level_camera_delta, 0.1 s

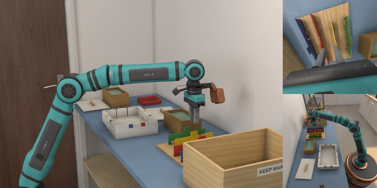R 219 554 1663, 0 100 0, -37 0 93, 27. Base. Camera 703, -1 25 97, 100 3 0

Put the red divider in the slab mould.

R531522468500498500500 B500500500
